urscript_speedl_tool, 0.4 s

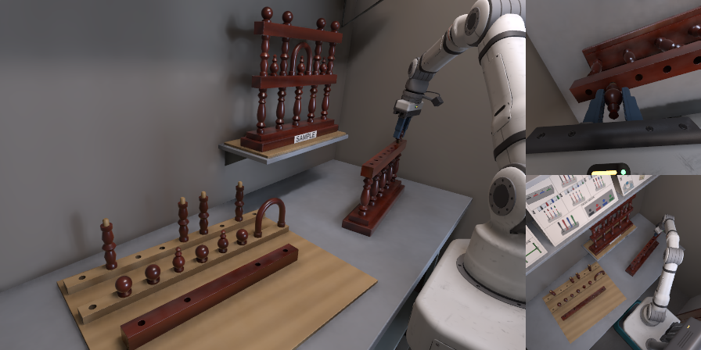R 503 254 1151, -9 99 10, -74 0 -67, 25. Base. Camera 494, 2 36 93, 100 -6 0

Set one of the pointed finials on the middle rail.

speedl(in_tool([0.005, 0.000, 0.037, 0.00, 0.00, 0.00]), a=5)
rq_move(255)
set_base([0.000, 0.000, 0.000])
